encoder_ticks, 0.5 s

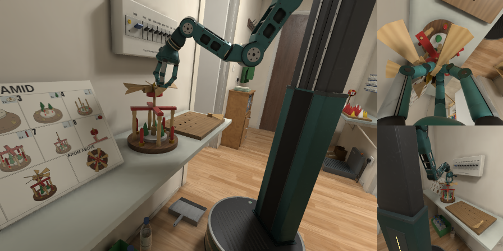R joints 6 19 95 -20 -76 -136, 558 -66 1014, 15 11 -98, -68 74 -2, 6, tips 0 -20 153, 6 4 152, -6 3 152. Torso joints 842. Base. Camera 605 722 1112, -20 -92 -32, -98 18 9
2114,2262,3130,1823,1181,496,6,0,-20,153,6,4,152,-6,3,152,842,0,0,2048

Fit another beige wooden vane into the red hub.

2183,2266,3117,2024,1258,238,0,0,-8,147,-5,-3,144,7,-3,145,842,0,0,2048
